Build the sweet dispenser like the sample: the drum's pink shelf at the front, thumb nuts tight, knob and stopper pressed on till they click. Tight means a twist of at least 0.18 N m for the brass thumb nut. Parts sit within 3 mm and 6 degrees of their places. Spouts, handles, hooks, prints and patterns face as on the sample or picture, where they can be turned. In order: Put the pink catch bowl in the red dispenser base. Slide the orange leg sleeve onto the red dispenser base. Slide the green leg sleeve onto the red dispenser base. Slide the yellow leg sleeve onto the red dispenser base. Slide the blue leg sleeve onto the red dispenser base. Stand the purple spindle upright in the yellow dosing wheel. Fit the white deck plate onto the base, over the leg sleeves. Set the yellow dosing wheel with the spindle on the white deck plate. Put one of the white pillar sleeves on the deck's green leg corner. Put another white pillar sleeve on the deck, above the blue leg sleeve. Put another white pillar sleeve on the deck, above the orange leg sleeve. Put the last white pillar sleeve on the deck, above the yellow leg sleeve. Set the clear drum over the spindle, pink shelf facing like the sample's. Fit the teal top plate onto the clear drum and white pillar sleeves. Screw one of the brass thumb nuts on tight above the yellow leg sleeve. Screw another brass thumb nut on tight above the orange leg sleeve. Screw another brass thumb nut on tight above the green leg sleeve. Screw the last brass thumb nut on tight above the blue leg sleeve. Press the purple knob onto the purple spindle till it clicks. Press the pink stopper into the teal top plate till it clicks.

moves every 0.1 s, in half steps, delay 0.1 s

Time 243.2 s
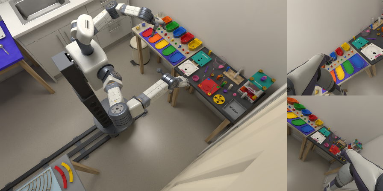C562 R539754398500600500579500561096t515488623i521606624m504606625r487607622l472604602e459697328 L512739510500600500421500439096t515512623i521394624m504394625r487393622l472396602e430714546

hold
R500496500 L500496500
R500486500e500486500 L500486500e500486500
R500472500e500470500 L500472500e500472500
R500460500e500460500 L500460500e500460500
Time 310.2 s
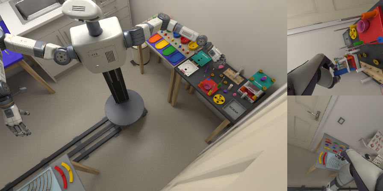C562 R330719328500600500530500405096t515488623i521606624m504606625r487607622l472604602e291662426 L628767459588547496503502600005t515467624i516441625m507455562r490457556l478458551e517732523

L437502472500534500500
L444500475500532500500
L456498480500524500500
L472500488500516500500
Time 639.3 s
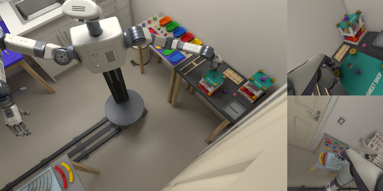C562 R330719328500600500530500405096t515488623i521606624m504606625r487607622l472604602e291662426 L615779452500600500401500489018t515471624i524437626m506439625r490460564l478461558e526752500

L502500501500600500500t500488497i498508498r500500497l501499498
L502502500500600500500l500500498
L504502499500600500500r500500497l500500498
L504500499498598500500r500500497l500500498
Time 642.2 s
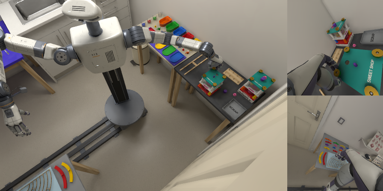C562 R330719328500600500530500405096t515488623i521606624m504606625r487607622l472604602e291662426 L615779452500600499401500483031t515477624i523430625m507430625r490460565l478461559e528751499

L498500500502444501500i500504500m500504500e528500462
L499502502500472502500t500496500i500504500m500505500
L500500502500496502500i500504500
L500500502500522502500t500501500i500504500m500505500
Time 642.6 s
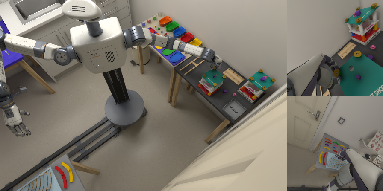C562 R330719328500600500530500405096t515488623i521606624m504606625r487607622l472604602e291662426 L615779452501600500413500451020t515471624i523435625m507437625r490460566l478461559e532751494

L500500502500544500500i500499500m500505500
L502502500500570500500m500505500
L502502500500590500500t500494499i500503499m500500499
L502500500500598500500t500489498i500506499m500500499r500500498l501499498e481472554
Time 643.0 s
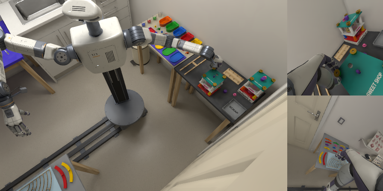C562 R330719328500600500530500405096t515488623i521606624m504606625r487607622l472604602e291662426 L615779452500600500401500489020t516473624i523435625m506441626r490460566l478461559e527749502

L501500498500600500500t500488498m500501499r500500497
L503500497500596500500t500489497i499506498m500504498l501499497
L503500497500596500500t501489497i499507498r500500497
L503500497500598500500r500500497l500500498
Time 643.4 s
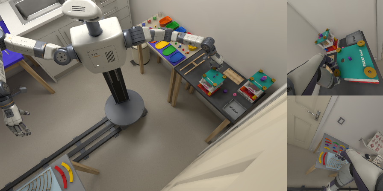C562 R330719328500600500530500405096t515488623i521606624m504606625r487607622l472604602e291663426 L616779452500600501424499565018t515471624i524436625m507440624r490460562l479460556e528741509

L501500498498600500500r500500497l500500498
L501500496498600500500r500500497l500500498
L501500496500600500500
L501500496500582500500r500499497l500499498
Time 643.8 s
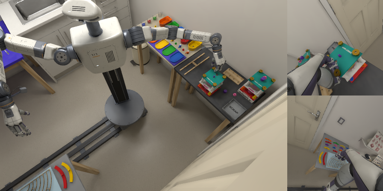C562 R330719328500600500530500405096t515488623i521606624m504606625r487607622l472604602e291662426 L616779452500600500478500598018t516471624i524436625m507440624r491460559l479460554e540734501

L499500496500560500500
L500500498500534500500
Lt500488497m500502500r499499499l500499499
hold
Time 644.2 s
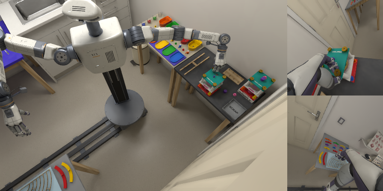C562 R330719328500600500530500405096t515488623i521606624m504606625r487607622l472604602e291662426 L616779451501600500516500599018t516471624i524436626m507440624r490459557l478459552e545729495

hold
L500500498500498500500t500494498i499504499m500501499
L500500498500492500500t500499500i500501500m500500499
L500500500500474502500t500502500i500498500m500498500r501500500
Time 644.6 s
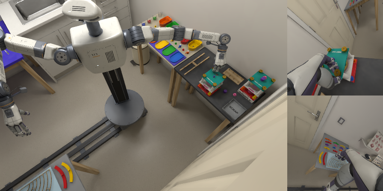C562 R330719328500600500530500405096t515488623i521606624m504606625r487607622l472604602e291662426 L616779451501600500513500599019t516472624i524436626m507440624r490458557l478458552e545730496

L498500500500456502500t500503500i500496500m500496500
L499502502502432500500t500505500i500493500m500491501r500500502l500501501
L499500502502412500500t500505500i500495500r499500504
L497500503500404500500t499502500i499498500m500494501r499501503l501503504
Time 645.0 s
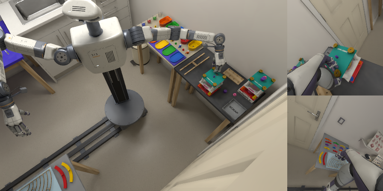C562 R330719328500600500530500405096t515488623i521606624m504606625r487607622l472604602e291662426 L616779452500600501457499590032t516477625i524429626m507431625r490458559l478459553e535737504

L497500503498406499500r500501506l501502505
L498500500498406499500
L500500500500404500500r500500504l500500503
L500500498500402500500r500500502
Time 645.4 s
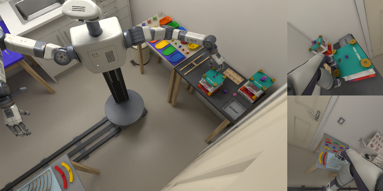C562 R330719328500600500530500405096t515488623i521606624m504606625r487607622l472604602e291662426 L615779452500600500413500549032t515477625i524430626m507430626r490459564l479461557e527742510

L498500499500400500500r500500502l500500502
L498500500500402500500
L500500500500400500500t500496500i500504500m500504500
L500500500500414500500t500494500i500506500m500506500
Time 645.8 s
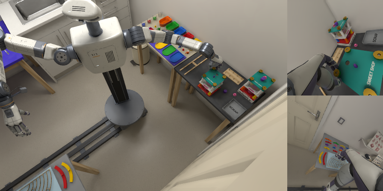C562 R330719328500600500530500405096t515488623i521606624m504606625r487607622l472604602e291662426 L615779452500600499403500478031t515476625i524431626m507431626r490459566l478461559e529748501

L500500500502436500500i500506500
L500502500502466501500t500495500i500506500m500506500e519496479
L500500502500492502500t500500499i500506500m500506500
L499500502500518502500i500504500m500501500
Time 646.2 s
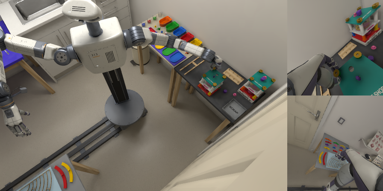C562 R330719328500600500530500405096t515488623i521606624m504606625r487607622l472604602e291663426 L615779452501600500412501452020t515473625i524438626m507437626r490459566l478461559e533748496

L500502502500540502500t500494499i500502499m499502499r500500499
L500502500500564502500t501489498i499504498m499503498r500500497l501499498
L500500500500586500500t501485497i499505498m500505498e470484553
L502500501500598500500t500487497i499506498m500504498r500500497l501499497
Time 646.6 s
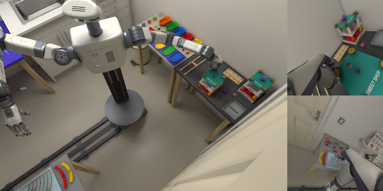C562 R330719328500600500530500405096t515488623i521606624m504606625r487607622l472604602e291663426 L615779452500600501400500494018t516471624i524437626m506438625r490459564l479461558e529746504

L502500501500600500500i499507498m500505498r500500497
L504500501498598500500i499508498r500500497l500500498
L504500499498596499500r500500497l500500498
L504500499498596499500
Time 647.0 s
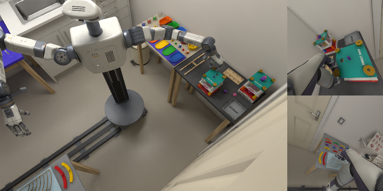C562 R330719328500600500530500405096t515488623i521606624m504606625r487607622l472604602e291662426 L615779452500600501422499562017t516471624i524437626m506439625r490459561l479460555e528739510

L504500499500596500500m500503499r500499497l500499498
L503500497500598500500
L503500497498598500500r500499497l500499498
L501500498499588502500
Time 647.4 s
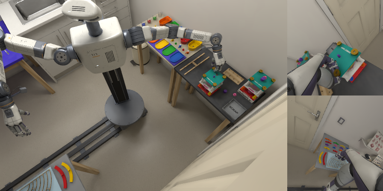C562 R330719328500600500530500405096t515488623i521606624m504606625r487607622l472604602e291662426 L616779452501600500482500598017t516471624i524437626m506439625r490459558l479459553e539733503

L501500498500568500500
L501500498500542500500t499488497r499499499l500499499
hold
L502500500500504502500
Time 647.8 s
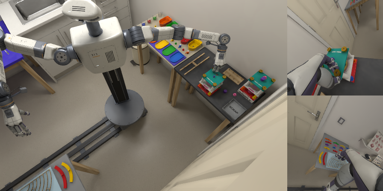C562 R330719328500600500530500405096t515488623i521606624m504606625r487607622l472604602e291662426 L616779452501600500516500599017t515470624i524437626m506439625r490458556l478458551e545729496

hold
hold
Lt499489497
L501500498500496500500t500495499i499504499m500501500
L501500498500490500500t500501500i500499500m500499500
